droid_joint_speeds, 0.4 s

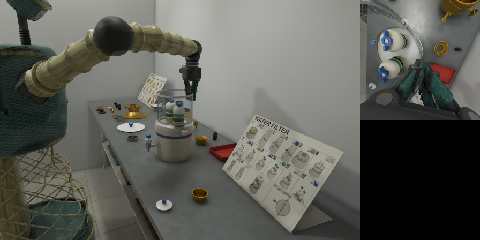R joints 138 56 44 97 -66 -84 -55, 733 -431 308, 1 0 -100, 100 -9 1, 6. Torso joints 551. Base. Camera 84 -1402 557, 50 81 -31, 86 -51 4

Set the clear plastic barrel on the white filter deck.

[-0.04, 0.00, -0.03, 0.02, -0.02, 0.05, 0.01, 1.00, 0.000, 0.000, 0.000, 0.000]
